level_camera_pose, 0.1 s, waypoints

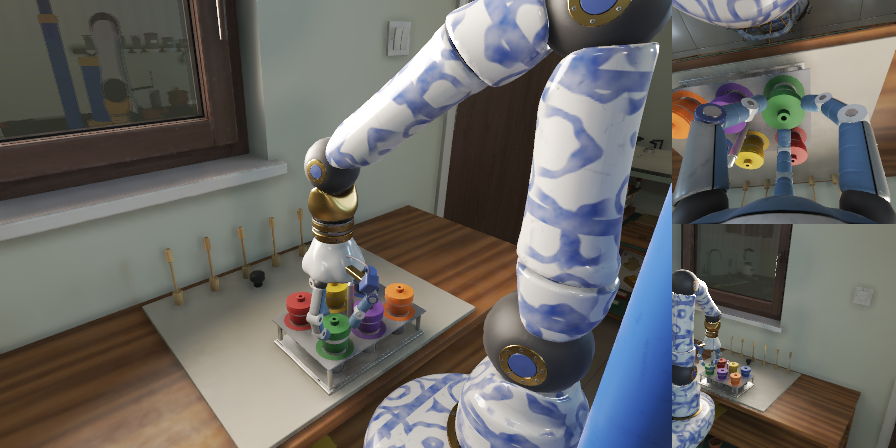R -4 408 524, 1 100 -2, -100 1 -3, 43, tips 0 -30 146, 26 15 146, -25 15 145. Base. Camera 522, 0 42 91, 100 0 0
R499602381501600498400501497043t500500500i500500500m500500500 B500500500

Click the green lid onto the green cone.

R499604381501600498400501497028t500525489i469481481m530482482
